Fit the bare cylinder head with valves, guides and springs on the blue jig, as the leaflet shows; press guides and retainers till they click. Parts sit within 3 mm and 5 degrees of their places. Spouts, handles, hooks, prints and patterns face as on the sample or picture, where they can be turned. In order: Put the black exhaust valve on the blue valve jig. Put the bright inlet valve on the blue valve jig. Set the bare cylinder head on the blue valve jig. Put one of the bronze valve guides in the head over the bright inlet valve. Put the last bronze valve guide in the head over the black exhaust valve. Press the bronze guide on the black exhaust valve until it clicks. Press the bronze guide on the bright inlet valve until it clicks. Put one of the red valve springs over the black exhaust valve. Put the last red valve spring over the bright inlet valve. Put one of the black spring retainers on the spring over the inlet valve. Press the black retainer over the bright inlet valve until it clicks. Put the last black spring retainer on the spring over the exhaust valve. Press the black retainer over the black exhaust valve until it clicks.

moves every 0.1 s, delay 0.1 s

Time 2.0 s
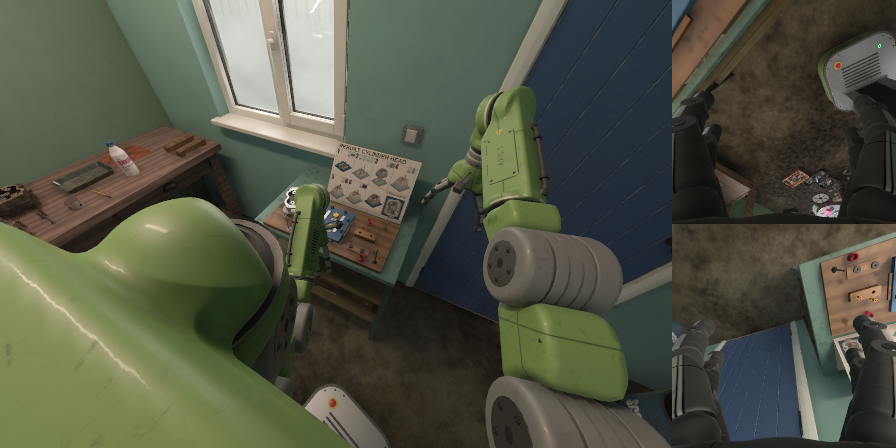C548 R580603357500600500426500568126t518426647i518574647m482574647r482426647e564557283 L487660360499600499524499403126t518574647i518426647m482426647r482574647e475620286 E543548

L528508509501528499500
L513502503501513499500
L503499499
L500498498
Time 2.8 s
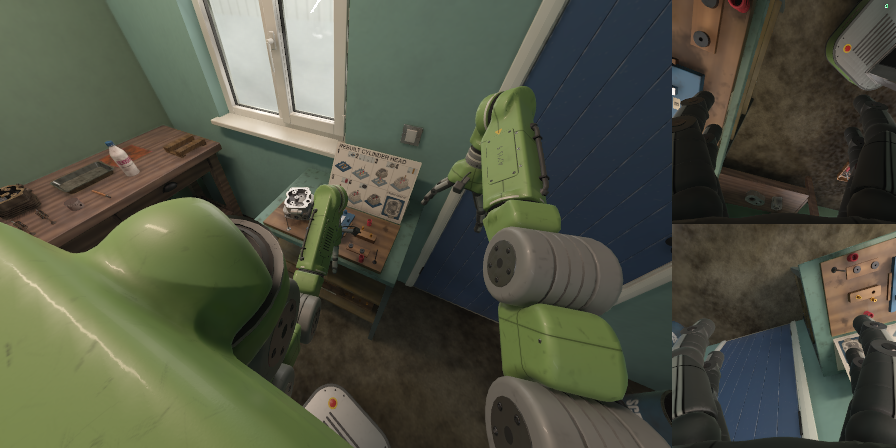C548 R580603357500600500426500568126t518426647i518574647m482574647r482426647e563557283 L497663364500600499490499400126t518574647i518426647m482426647r482574647e479621292 E543548

L500498498
hold
hold
L500499498
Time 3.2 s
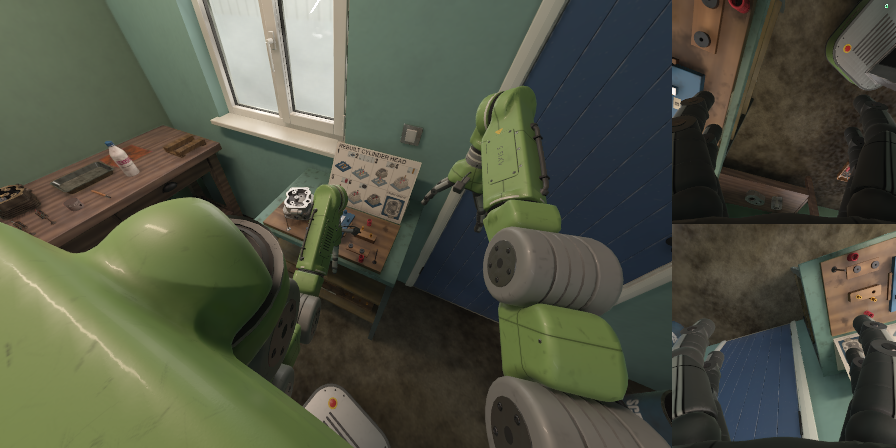C548 R580603356500600500426500568126t518426647i518574647m482574647r482426647e563557282 L497663364500600500490500400126t518574647i518426647m482426647r482574647e479621292 E543548

hold
R501501495t500504500i500496500m500496500r500504500
R505506488501497500500t500509500i500491500m500491500r500509500
R509511479502495499500t500512500i500488500m500488500r500512500
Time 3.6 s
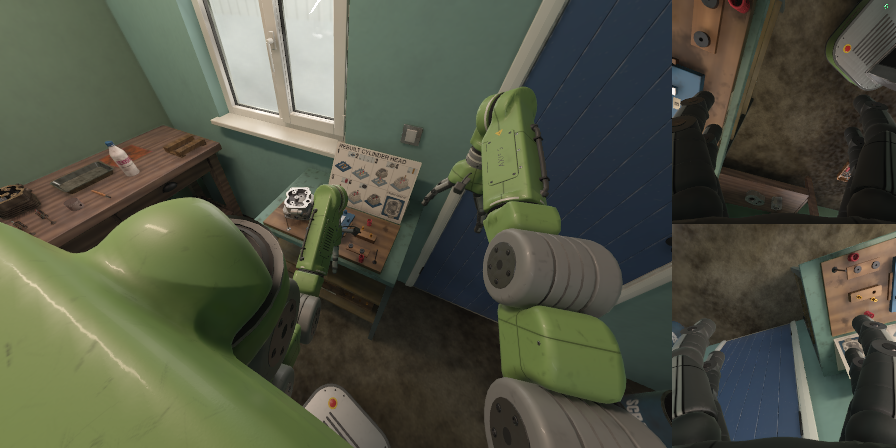C548 R580603356500600500426500567126t518428647i518571647m482571647r482429647e563557282 L497663364500600499490499400126t518574647i518426647m482426647r482574647e479621292 E543548

R513516470503493499500t500510500i500489500m500489500r500511500
R516520465503491499500t500508500i500489500m500489500r500511500
R517522463503490499500t500506500i500489500m500489500r500511500
R517522463503490499500t500505500i500489500m500489500r500511500
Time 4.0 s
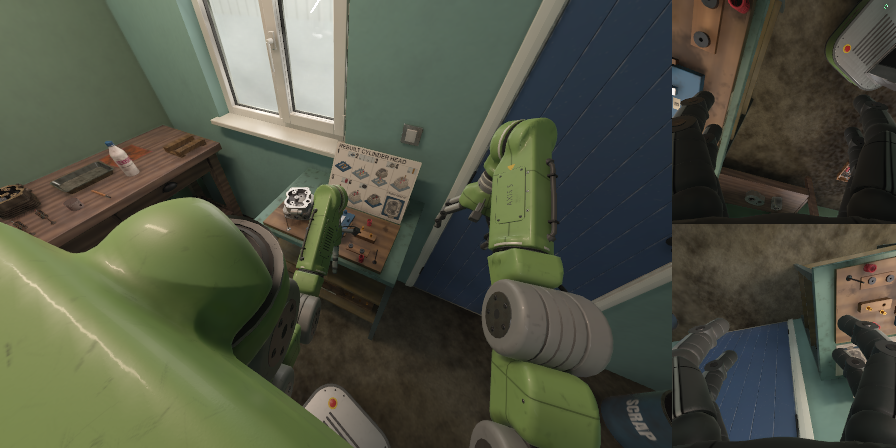C548 R586611344501600505419498558100t518441647i518557647m482557647r482443647e565571271 L497663364500600499490499400126t518574647i518426647m482426647r482574647e479621292 E543548

R517522464503491499500t500506500i500489500m500489500r500511500
R517522465503491499500t500507500i500489500m500489500r500511500
R518522465502490499500t500508500i500490500m500490500r500510500
R518523464502490499500t500508500i500496500m500496500r500504500
